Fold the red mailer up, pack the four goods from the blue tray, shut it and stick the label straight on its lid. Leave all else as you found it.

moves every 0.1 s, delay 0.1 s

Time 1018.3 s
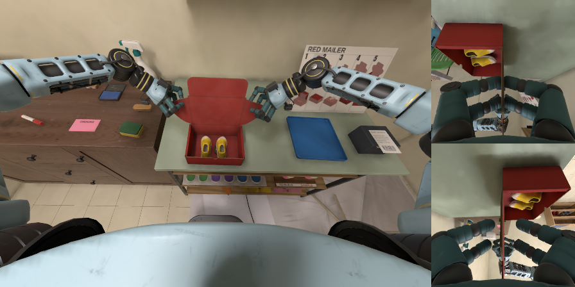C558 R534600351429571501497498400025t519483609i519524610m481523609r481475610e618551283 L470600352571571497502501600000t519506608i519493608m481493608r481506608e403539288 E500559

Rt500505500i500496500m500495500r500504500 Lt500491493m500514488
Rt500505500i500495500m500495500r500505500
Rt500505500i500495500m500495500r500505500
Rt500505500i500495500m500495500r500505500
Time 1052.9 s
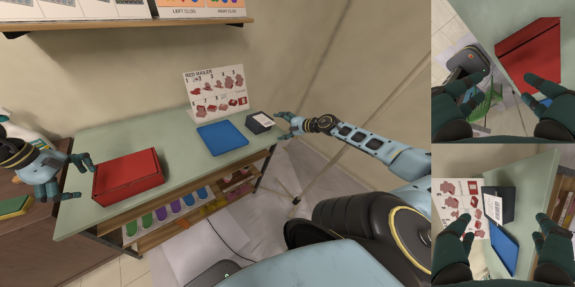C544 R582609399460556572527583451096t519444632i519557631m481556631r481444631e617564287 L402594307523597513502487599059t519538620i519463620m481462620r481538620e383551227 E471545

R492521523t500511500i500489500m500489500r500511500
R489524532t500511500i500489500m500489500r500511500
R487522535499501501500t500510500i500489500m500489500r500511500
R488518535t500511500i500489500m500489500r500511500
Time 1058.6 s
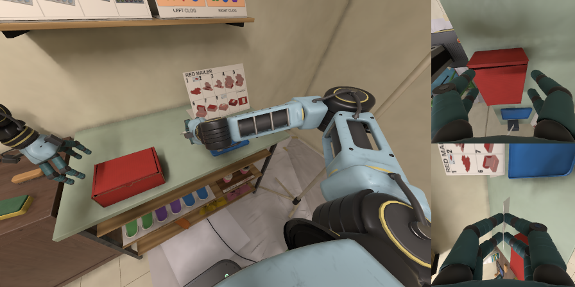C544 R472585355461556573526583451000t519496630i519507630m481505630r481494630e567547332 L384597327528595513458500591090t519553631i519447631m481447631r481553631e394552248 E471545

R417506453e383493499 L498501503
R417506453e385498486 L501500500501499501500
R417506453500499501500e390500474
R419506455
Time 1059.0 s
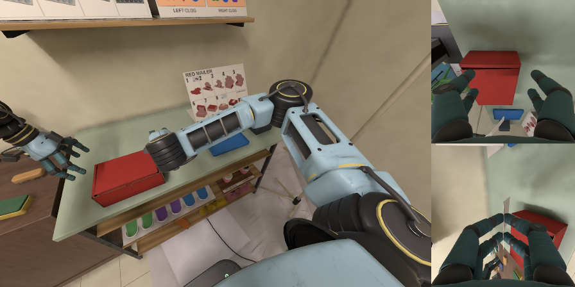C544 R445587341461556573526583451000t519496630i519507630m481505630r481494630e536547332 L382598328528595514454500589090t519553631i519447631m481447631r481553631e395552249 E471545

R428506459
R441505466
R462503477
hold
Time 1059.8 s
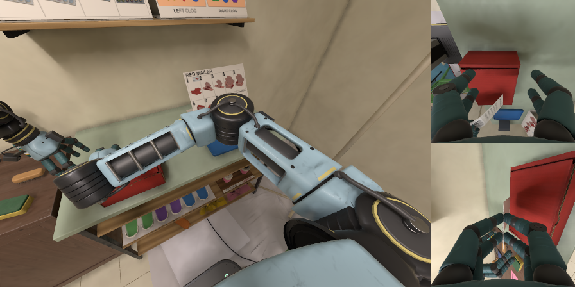C544 R419589326460556573526583451000t519496630i519507630m481506630r481494630e513550321 L383598329527595515454500589090t519553631i519447631m481447631r481553631e395552249 E471545

R499506505500501501500 L501502499t500496500i500504500m500505500r500495500
R497511508 L501502501
R495516511500502500500 L501503502t500496500i500504500m500505500
R495517511500502500500 L500502503t500496500i500504500m500505500r500495500
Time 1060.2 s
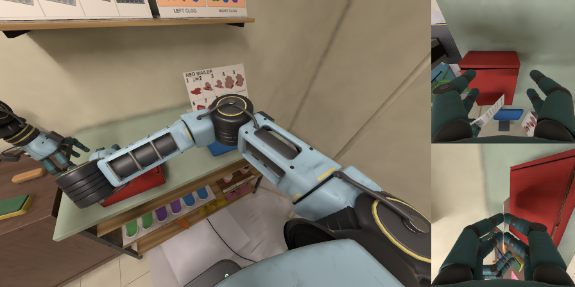C544 R418591328460556573525583450000t519496630i519507630m481506630r481494630e513551321 L383598329528595515454500589084t519550631i519450631m481451631r481549631e396552250 E471545

R497516509 L500502503t500495500i500504500m500505499r500495500
R499515504 L500502502i500505500m500505498r500495499
R503514499 L501503502t500495497i500504499m500505494r500495496
R505513495 L503503503499500501500t500495494i500505497m500506491r500495492
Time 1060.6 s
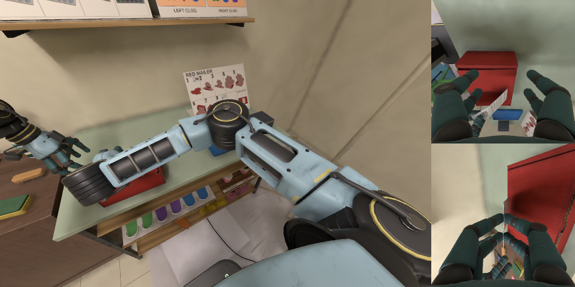C544 R417596330462556574525583450000t519496630i519507630m481506630r481494630e511554320 L382598330528595515454500589075t519545631i519454631m481456630r481544631e397552252 E471545

R506515492 L513506506498500504500t500495491i500505494m500505491r500495491
R507516491 L526510511496500507500t500496491i500505491m500505492r500495491
R507517491 L540515515495500511500t500495492i500505491m500506493r500495492
R507517491 L550519519493501514500t500494493i500505492m500506494r500494493
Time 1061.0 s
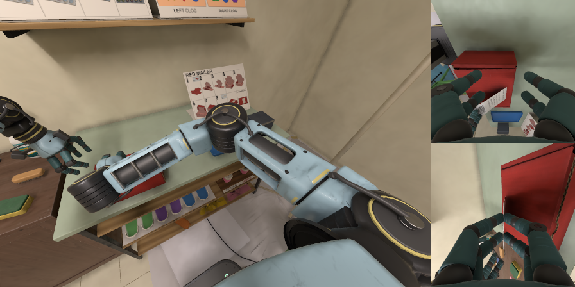C544 R418600328462556574524583450000t519496630i519507630m481506630r481494630e511556320 L386600333524596512454500589062t519538621i519460625m481463620r481538621e400552255 E471545

R506518493 L556521520493501515500t500493494i500506493m500507494r500494494
R505518495 L557522521493501515500t500493495i500506494m500506495r500493495
R503514497 L552520519493501514500t500494495i500507494m500505495r500494495
L543518516494501512500t500496496i500506495
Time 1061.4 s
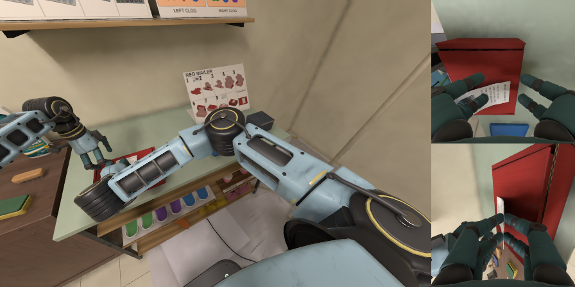C544 R419605326462556574524583450000t519496630i519507630m481506630r481494630e510558319 L401607339509600504455500589047t519530614i519467617m481471614r481530614e409553263 E471545

L529522510496500508500t500497497i500505496m500503497r500497497
L516526505t500497498i500503497m500503498r500497498
L506528501t500497498i500503497m500503498r500497498
L503525500t500497499m500504499r500497498
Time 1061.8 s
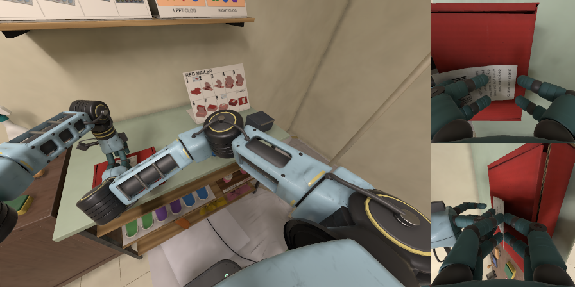C544 R419607325462556574525583450000t519496630i519507630m481506630r481495630e510559319 L410613342500600499455501589037t519526610i519473612m481474610r481526611e416556268 E471545

L502521500t500497499i500502498r500497499
Rr500513493 L502517500t500496500i500505500m500505500r500497499
L502516501t500495500i500505501m500504501r500496500
Lt500495500m500503502r500495500
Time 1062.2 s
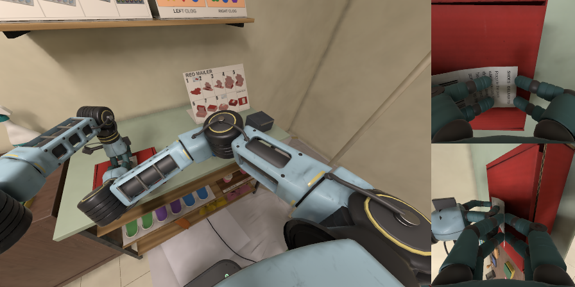C544 R419607325462556574525583450000t519496630i519507630m481507630r481496629e509559320 L410617343501600498455502589027t519522609i519479607m481480607r481523609e417558269 E471545

Lt500495501i500503502m500503502
Lt500495500i500503502m500503502r500495500
Li500503502m500503502
Lt500495500i500503502m500503502r500495500
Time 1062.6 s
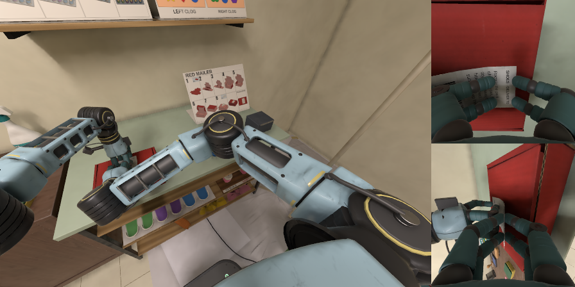C544 R419607325462556574525583450000t519496630i519507630m481507630r481496629e509559320 L409617343500600499455500589019t519519609i519483607m481485607r481520609e417558269 E471545

Rt500508496i500487493m500487494r500510495 Li500503502m500503502
R500499504t500503499i500495498m500495498r500504498 Li500503502m500503502
R500497505t500499500i500501500m500501500r500499500 Lt500497501m500503503
Rt500497500i500503500m500504500r500497500 Lt500500501i500503503r500501501
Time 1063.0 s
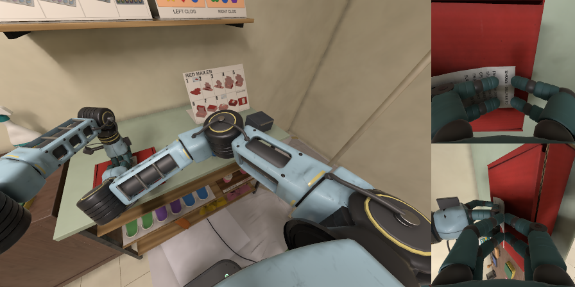C544 R419606326462556574525583450000t519495630i519508630m481507630r481495630e509559320 L409617344499600501455499589014t519518608i519488607m481489607r481519608e416557269 E471545

Rt500495500i500505500m500506500r500496500 Lm500503503
Rt500483500i500516500m500516500r500483501 Li500503503m500503503
Rt500480500i500516500m500518500r500480501 Lt500500501i500503503
R503500499t500487500i500510500m500517500r500479501 Lt500500501m500503503
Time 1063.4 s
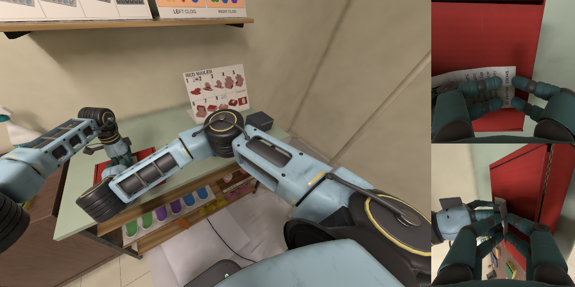C544 R418606326462556574524583450015t519485631i519516631m481517630r481488630e510559320 L409617344499600501455499589010t519519608i519492607m481494607r481520608e416557269 E471545

R505499494t500497500i500502500m500512500r500484500 Lt500501501i500503502m500502502r500501501
R507498489r500498501 Lt500499500i500499501m500499501r500498500
R510498482500500500500t500502501r500504501 Lt500496499i500502499m500502499r500494498
R515496471m500503500 Lt500495498i500504497m500504497r500491496
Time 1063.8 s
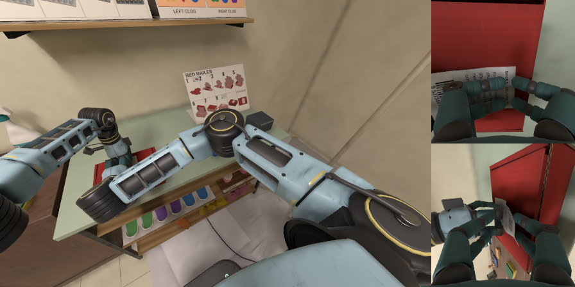C544 R420605325462555574524583450029t519478630i519523631m481528631r481472631e510558320 L410618343499600501455499589005t519517607i519496606m481497606r481518607e415557268 E471545

R519495464m500502500r500504500e486489489 Lt500495498i500505497m500505498r500494497
R524491465m500499500e488479490 Lt500494499i500505498r500497499e492500495
R525488473e490475491 Lt500495498m500504499r500497499
R521490483m500496500r500501500e493479493 Lt500495499i500502500r500496499
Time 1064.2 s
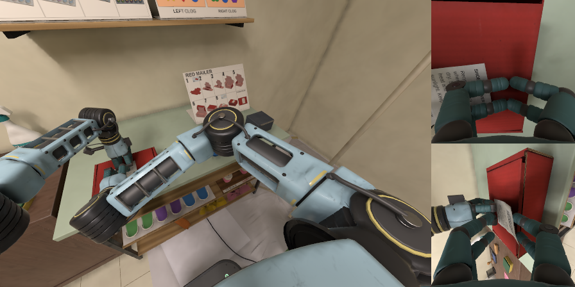C544 R425603315461555574524583450027t519478631i519522631m481530631r481477631e509554320 L410618343498600501455499589000t519515606i519500603m481500604r481513605e416557269 E471545

Rm500496500 Lt500495499i500502500m500504499
Rm500496500 Li500502500m500504498r500495498
Rm500496500 Li500503499
Lt500496499r500495498
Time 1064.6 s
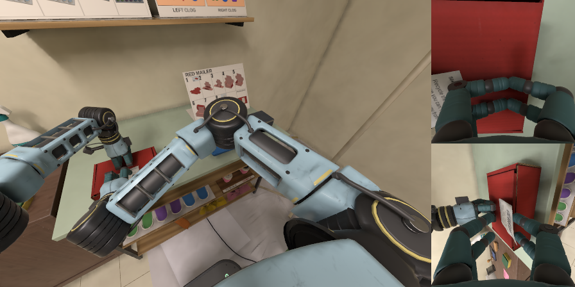C544 R429600312462556574524583450027t519478631i519522631m481526631r481478631e510551320 L409617343499600501455499589000t519513606i519501604m481501605r481512605e416557269 E471545

Rm500497500
hold
hold
hold
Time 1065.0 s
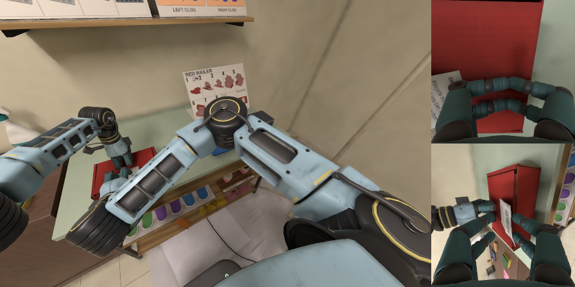C544 R429600311462556574524583450027t519478631i519522631m481523631r481478631e510551320 L410617343499600501455499589000t519513606i519501604m481501605r481512605e416557269 E471545

R500501500
hold
Rm500501501
hold
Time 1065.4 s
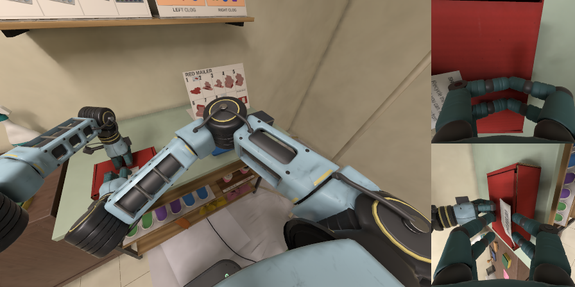C544 R429600311462556574524583450027t519478631i519522631m481522631r481478631e509551319 L410617343499600501455499589000t519513606i519501604m481501605r481512605e416557269 E471545

hold
Rm500501500
hold
L502506498t500493497i500506496m500507494r500491495
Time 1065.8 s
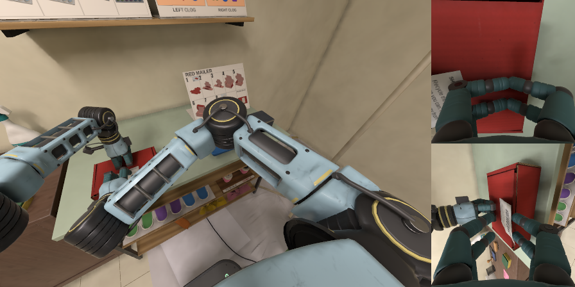C544 R429600311462556574524583450027t519478631i519522631m481524632r481478631e509551319 L410617343499600501455499589000t519513606i519501604m481501605r481512605e416557269 E471545

L502496498t500491495i500509493m500510491r500488492
R501498501 L499484498
R502493501 L493471497t500491495i500510493m500510491r500488492
R503489500m500500499 L487461496t500499503i500495505m500495504r500500504
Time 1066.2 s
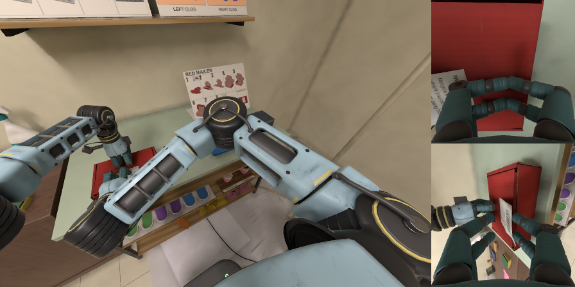C544 R429599311462556574524583450027t519478631i519522631m481524632r481478631e510550319 L410613342500600500455500589000t519511606i519501604m481501605r481511606e415555267 E471545

L484458495t500498503r500498504
L485465496t500497502i500495504
L490477497t500495500r500496501
L495489499t500494499r500495500
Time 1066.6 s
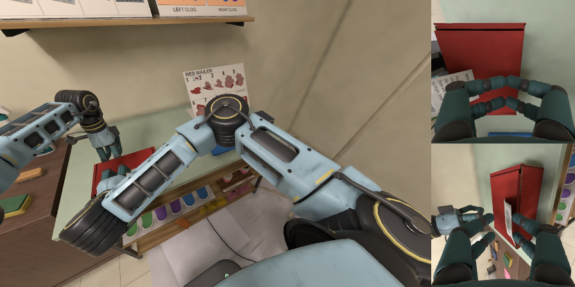C544 R429597311462556574524583450027t519478631i519522631m481524631r481478631e511549320 L405602342500600500455500589000t519510610i519496609m481496609r481510610e414550267 E471545

Lr500494499
Lt500495496i500506496m500506495r500493495
Lt500491492i500513490m500513489r500487489
Lt500488488i500517484m500517483r500483483
Lt500489489i500516485m500516485r500484484
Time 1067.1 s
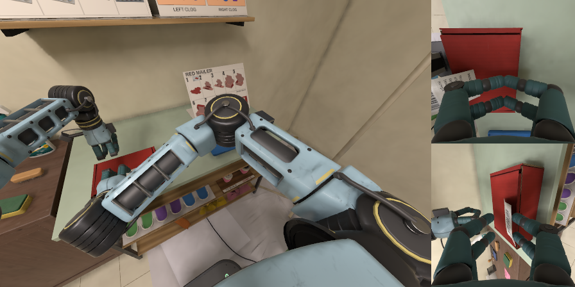C544 R429597311462556574524583450027t519478631i519522631m481524631r481478631e511549319 L404601341500600500455500589000t519506609i519497608m481497608r481507609e414549267 E471545

Rm500500501 Lt500489490i500515486r500484485
Li500515487
L500502499
hold
hold
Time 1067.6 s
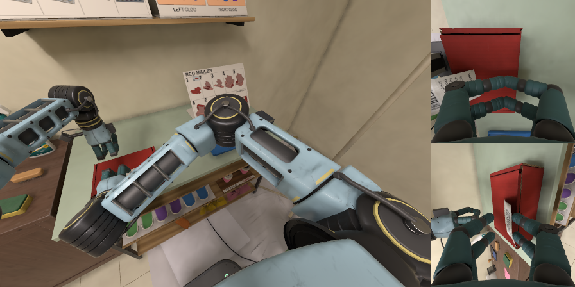C544 R429597311462556574524583450027t519478631i519522631m481524631r481478631e511549319 L404601341500600500455500589000t519506609i519497607m481497608r481506609e414549267 E471545

Rm500499500 L501501500
hold
hold
Lt500490491m500515487r500485488
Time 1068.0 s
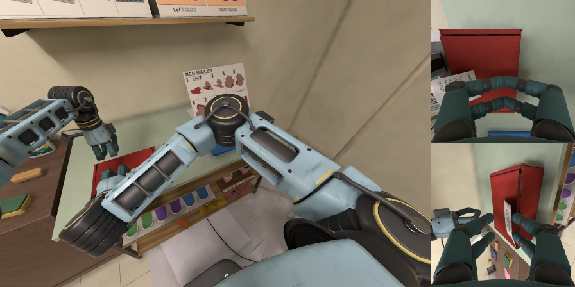C544 R429597311462556574524583450027t519478631i519522631m481523632r481478631e511549319 L404601341500600500455500589000t519506609i519497607m481497608r481506609e414549267 E471545

Lt500495500i500507499m500508498r500491497
Lt500511517i500491518m500491518r500507516
Rm500500499 Lt500536524i500459526m500459526r500538524
Lt500552518i500443520m500443520r500554519
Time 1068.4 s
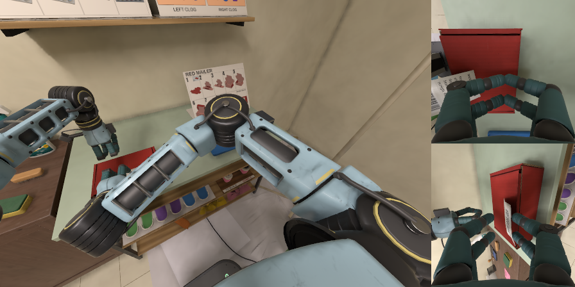C544 R429597311462556574524583450027t519478631i519522631m481523631r481478631e511549319 L404601341500600500455500589012t519517625i519489623m481489623r481514623e414549267 E471545

Lt500548507i500449509m500449509r500548509
hold
Rm500501500 Lt500512498i500483497m500483497r500516497
hold
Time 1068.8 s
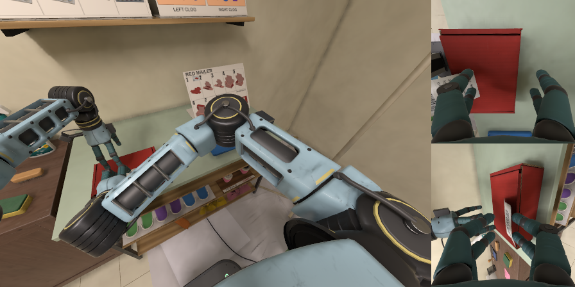C544 R429597311462556574524583450027t519478631i519522631m481523631r481478631e511549319 L404601341500600500455500589109t519565632i519439632m481439633r481561632e414549267 E471545

Lt500497499i500502499m500501498r500498499
L497497501i500504499m500503499r500496499
L493493502501499499500t500496500i500504500
R498500505500501501500 L489490503501499498500t500495500i500504500m500504500r500496500
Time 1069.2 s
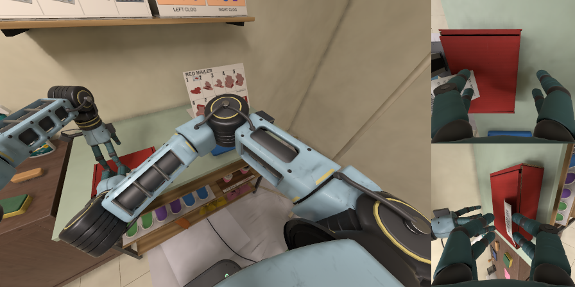C544 R429597311462556574524583450027t519478631i519522631m481524631r481478631e511549319 L403600342500600500455500589106t519562631i519440631m481439631r481560631e415549267 E471545

R494500511500501502500 L488489504502499497500t500495500i500505500m500505500r500495500
R490500517499502503500 L491491503m500505500r500495500
R488500522499502503500m500500501 L495495501501499499500t500496500i500504500m500504500r500495500
R487499524499503503500 Lt500495500i500504500m500504500r500495500
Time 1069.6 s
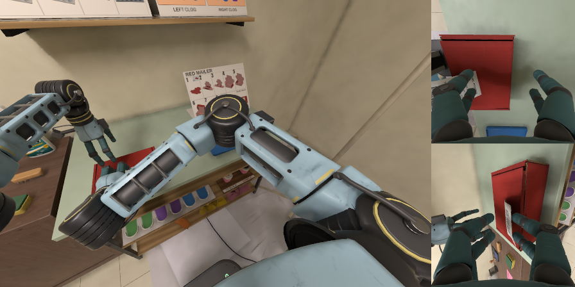C544 R426597315462556574522583449027t519478631i519522631m481524631r481478631e511550320 L399597343503600502454500589095t519556631i519445631m481444631r481555631e418549269 E471545

R486499525499502504500 Li500504500m500504500r500495500
R487499523499502504500 Lt500495500i500504500m500504500r500495500
R489500520499502503500 Lt500495500i500504500m500504500r500495500
R494500513 Lt500495500i500505500m500504500r500495500
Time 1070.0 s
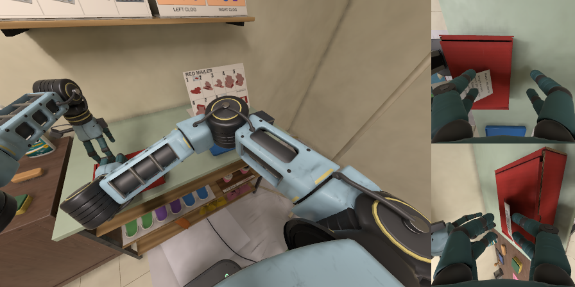C544 R421596323462555574517583447027t519478631i519522631m481524632r481478631e511551320 L399597343503600502453500588085t519550631i519449631m481448631r481550631e418549269 E471545

R498500507 Lt500495500m500504500r500495500
R500500502500500501500 Lt500495500i500505500m500504500r500495500
Lt500495500i500505500m500504500r500495500
Lt500495500i500505500m500505500r500495500
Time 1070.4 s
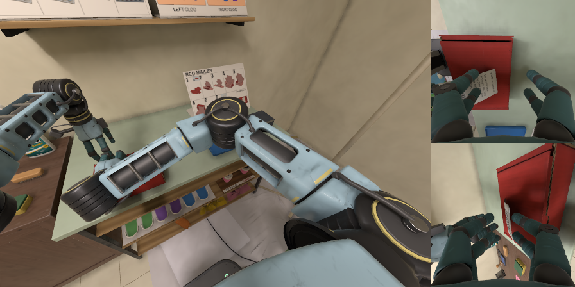C544 R420596324462555574517583447027t519478631i519522631m481524632r481478631e511551320 L399597343503600502453500588074t519544631i519454631m481452631r481544631e418549269 E471545

Rm500500499 Lt500495500i500505500m500505500r500495500
Lt500495500i500505500m500505500r500495500
Lt500495500i500505500m500505500r500495500
R503500500 Lt500495500i500505500m500505500r500495500
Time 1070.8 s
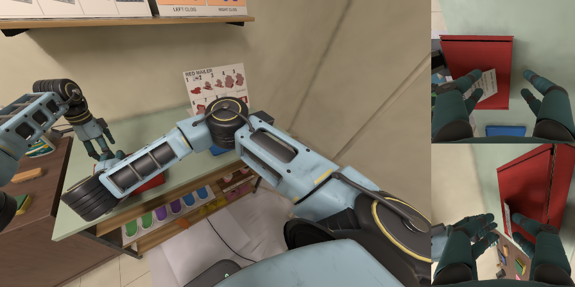C544 R420596324462555574516583447027t519478631i519522631m481524631r481478631e511551320 L399597343503600502453500588063t519538631i519459631m481458631r481539631e418549269 E471545

Lt500495500i500505500m500505500r500495500
L502500499t500495500i500505500m500505500r500495500
Lt500495500i500505500m500505500r500495500
Lt500495500i500505500m500505500r500495500
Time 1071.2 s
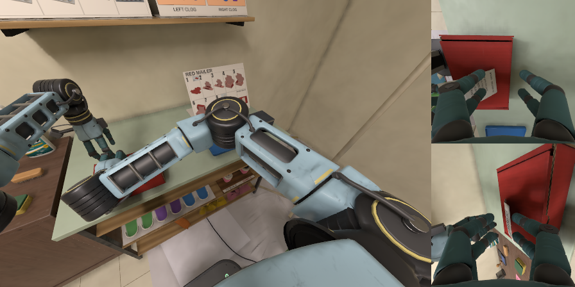C544 R420596324462555574516583447027t519478631i519522631m481524631r481478631e511551320 L399597343503600502453500588052t519533631i519465631m481463631r481534631e418549269 E471545

Lt500495500i500505500m500505500r500495500
Lt500495500i500505500m500505500r500495500
Lt500495500i500505500m500505500r500495500
Rm500499501 Lt500495500i500505500m500505500r500495500
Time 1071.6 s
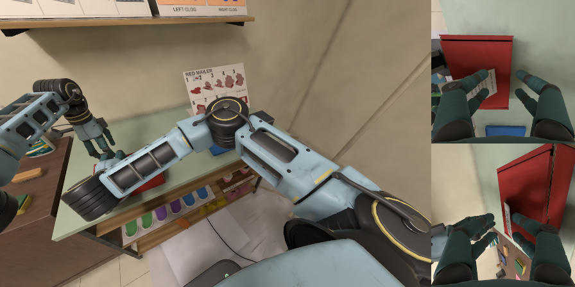C544 R420596324462555574516583447027t519478631i519522631m481524631r481478631e511551320 L399597343503600502453500588041t519527631i519470631m481468631r481528631e418549269 E471545

Lt500495500i500505500m500505500r500495500
Lt500495500i500505500m500505500r500495500
Lt500495500i500506500m500505500r500495500
Lt500495500i500506500m500506500r500495500
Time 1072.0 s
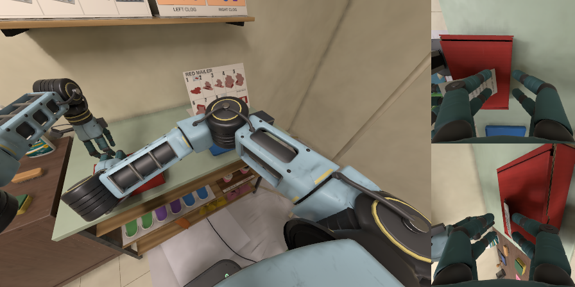C544 R420596324462555574516583447027t519478631i519522631m481523632r481478631e511551320 L399597343503600502453500588029t519521631i519475631m481474631r481523631e418549269 E471545

Lt500495500i500506500m500506500r500495500
Rm500501500 Lt500495500i500506500m500506500r500495500
Lt500495500i500506500m500506500r500495500
Lt500495500i500506500m500506500r500495500
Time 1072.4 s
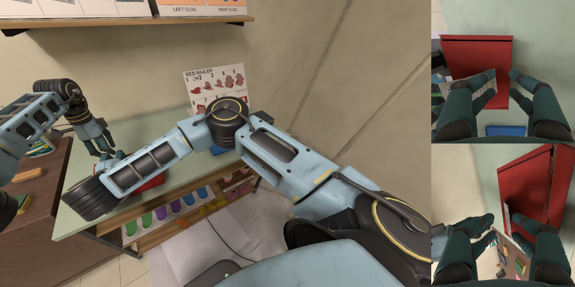C544 R420596324462555574516583447027t519478631i519522631m481523632r481478631e511551320 L399597343503600502453500588016t519515631i519482631m481480631r481517631e418549269 E471545

Lt500495500i500506500m500506500r500495500
Rm500500499 Lt500497500i500506500m500506500r500495500
Lm500506500r500496500
R502499500 L501500498t500498499i500503499m500503499r500497499
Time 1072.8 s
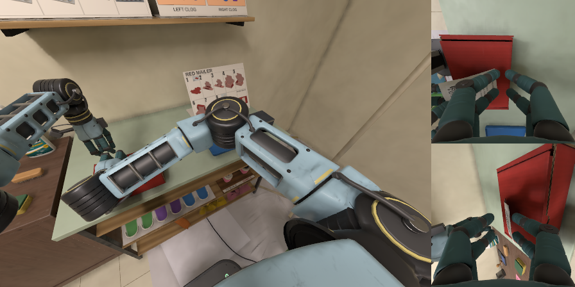C544 R420596324462555574516583447027t519478631i519522631m481524631r481478631e511551320 L399597343503600502453500588006t519510631i519489631m481487631r481512631e418549269 E471545

R502494500 L498500497t500499500i500501500m500502500r500498500
R502489500 L494500497m500502500
R500488503500502500500 L492500496t500501500
R497490505500504500500 L492500496
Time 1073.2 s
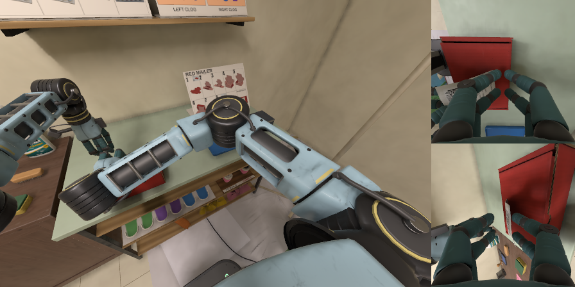C544 R420594324463555574516583446027t519478631i519522631m481524631r481478631e511550320 L397597343503600502453500588004t519509631i519489631m481489631r481510631e418549269 E471545

R495493507500505500500 L495500497
R495495506500505501500
R497496505
R500498503501502501500
